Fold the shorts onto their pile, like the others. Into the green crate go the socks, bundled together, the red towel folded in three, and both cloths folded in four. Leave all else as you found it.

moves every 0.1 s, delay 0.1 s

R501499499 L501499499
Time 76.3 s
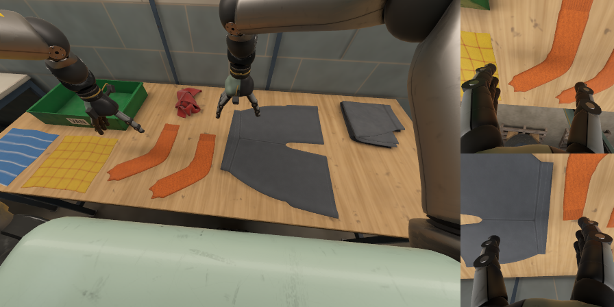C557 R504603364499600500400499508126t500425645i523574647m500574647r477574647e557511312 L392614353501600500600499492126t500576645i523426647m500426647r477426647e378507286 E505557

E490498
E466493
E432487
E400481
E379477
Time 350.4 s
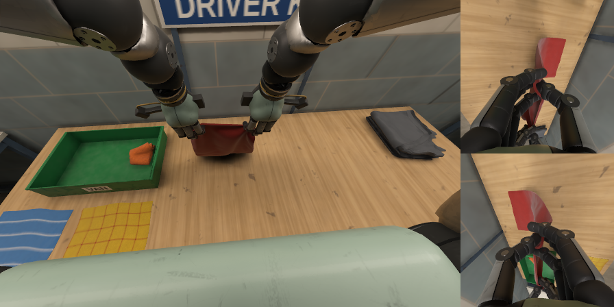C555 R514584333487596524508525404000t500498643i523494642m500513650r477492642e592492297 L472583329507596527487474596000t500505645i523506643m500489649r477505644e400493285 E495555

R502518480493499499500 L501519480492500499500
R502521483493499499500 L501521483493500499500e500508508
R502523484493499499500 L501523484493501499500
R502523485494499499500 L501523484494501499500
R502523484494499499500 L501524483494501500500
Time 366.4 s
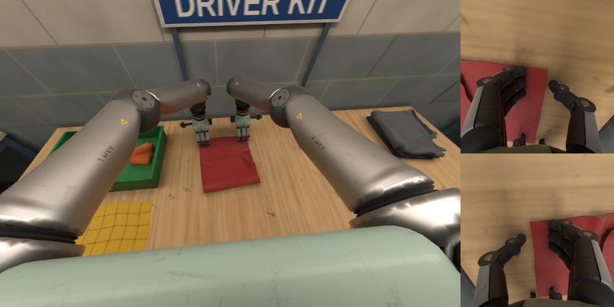C555 R512660392501600494516494401037t500472645i523526647m500526646r477527647e534561327 L463659384501600494484506599037t500528645i523474647m500474647r477473647e445558319 E495555

R501501494t500511497i500494498m500495499r500495498 L500501495499500500500t500488496i500507498m500507498r500506498
R501501493499500500500t500511497m500495499r500495498 L500501495t500484495i500509498m500509498r500509498
R502500494499500500500t500512497i500493499m500493499r500493499 L500500495499500500500t500487496
R502499495499500500500t500511497i500494499m500493499r500493499 L500500495t500491497i500506499m500506499r500506499
R501499495499500500500t500509497i500494499m500494499r500494499 L500500496499500500500t500493498i500506499m500506499r500506499
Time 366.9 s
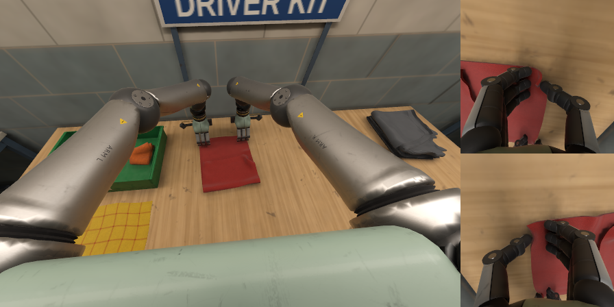C555 R512661391501600492516492402019t500483642i523519645m500520645r477520645e534561327 L463660383501600492484508598012t500513640i523483645m500483645r477482645e445558319 E495555

R501499495499500500500t500507498i500494499m500494499r500494499 L500499495t500495499i500505499
R501499495499500500500t500505499i500495500m500495500r500495500 L501499495499500500500t500496500i500505500m500504500r500505500
R501499495499500500500t500504500i500496500m500496500r500496500 L500499496498500499500t500496500i500504500m500504500
R501499494498500500500t500504500i500496500m500496500r500496500 L500500495t500496500i500504500m500504500r500504500
Rt500504499i500496499m500495499r500496499 L500499495499500500500t500496499i500504499m500505499r500504499
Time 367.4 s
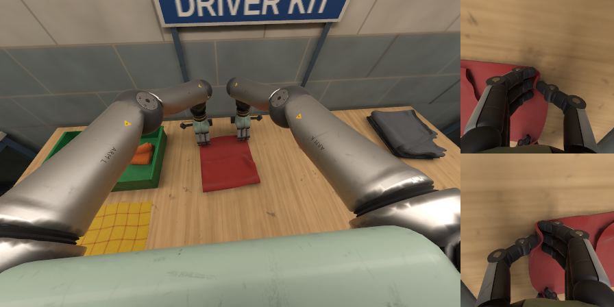C555 R512660390501599489516489402004t500492640i523512644m500513645r477513644e534561327 L464660382502599489485511598001t500507640i523489644m500488645r477488644e446559319 E495555

R501499495499500499500t500505499i500496500m500495499r500496500 Lt500495499i500504499r500504500
R501499496m500494499 Lt500497499i500502500
Rt500505499i500497500r500497500 Lt500499501i500500501m500503500r500500501
Rm500493499 Lt500498500i500500501m500504499r500501500
Rt500505498i500497499m500493498r500497499 Lt500494497i500503499m500507498r500503499
Rt500506498m500492498 Lt500493497i500504499m500508498r500504499
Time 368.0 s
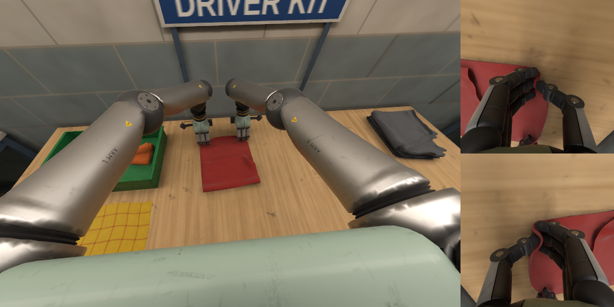C555 R512660389502599488516488402001t500494641i523507644m500513646r477508644e532562327 L464659381502599488485512598001t500507641i523492645m500488646r477491645e447559319 E495555

Ri500497500r500498500 Lt500493497
Rt500506498 Lt500493497
Rt500507497m500491497r500498500 Lt500493497r500502500
R501500497i500498499 Lt500493497i500501500m500508497
Rm500490497 Lm500509497
Rt500507497r500498500 Lt500493497i500502500
Lt500492497r500502499
R502498496502501501500e508498502 L499497495501499500500
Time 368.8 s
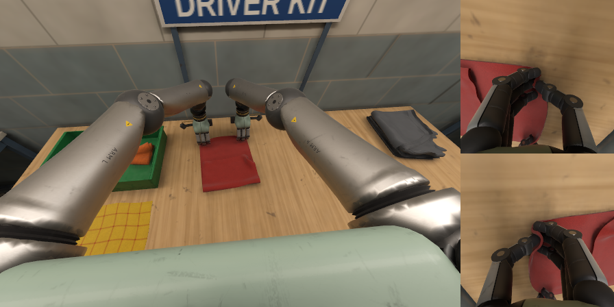C555 R512660389502599488516487402000t500495641i523503643m500512646r477504644e531562327 L464659381502599488485512598000t500505641i523497644m500489646r477496644e447559319 E495555

R503492493504500501500i500498500e522490507 L499491494503499501500m500510497
R503484490506500501500t500508497e544481510 L499483493506500501500t500492496i500501500
R502477490508499501500m500489497e553478508 L501477491509500501500r500501500
R502473489509499501500r500499500e549481504 L502474488510500502500t500492496m500511496
R501474485509499502500i500499500m500488496e543483500 L503474485509500501500r500501500
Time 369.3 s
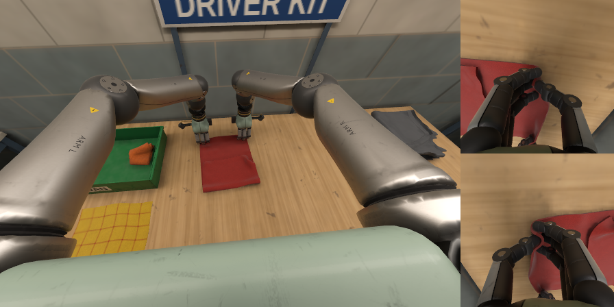C555 R513655387501600497516497401000t500496641i523502643m500513647r477503644e550554330 L464654379500600497484503599000t500504642i523498644m500489647r477497643e432550319 E495555

R501477482507500502500t500508497i500498500r500498500 L503477483507500501500e474484495
R502479480506500502500t500508496 L503479481506500501500r500501500
R503484478506499501500m500487495r500498499 L503484478505500501500i500501499
R503483478506499501500t500509496 L504483478506500501500t500492496
R503485475506500501500i500499500 L505486475506500501500i500501500
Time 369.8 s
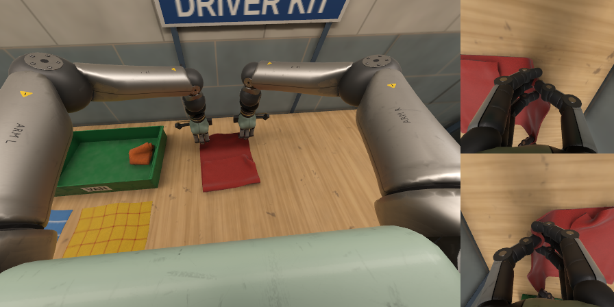C555 R514642379498599512516512402000t500497642i523500644m500513648r477502644e572546329 L465641371498599512484488598000t500504642i523499643m500489647r477498643e417540316 E495555

R504487474505500501500 L504487474506499501500
R504489474505499501500m500486495r500499500 L504489474506499501500
R504491474505499501500 L505491474506500501500m500512496
R504494473505500501500 L505494473505500501500
R504496472506500501500i500499500r500499500e513498495 L505496472505500501500t500492496r500501500
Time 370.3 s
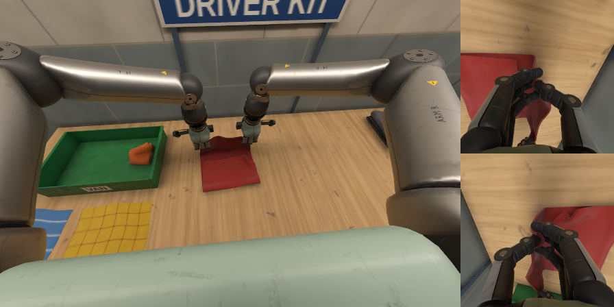C555 R516636366495597523517523404000t500497642i523499644m500513648r477501643e585543326 L468635358496597524483476596000t500503642i523500643m500489647r477499643e410535313 E495555

R503499472506500501500e510498496 L505499472506500501500
R504501473506500501500e510501496 L505501472506500501500
R504503473506499501500m500485495e508503497 L505503472506500501500t500491496i500501500e510495502
R504504473506499501500 L505504473506500501500e517489503
R504506473506500501500r500499500 L505506473506500501500e521492504
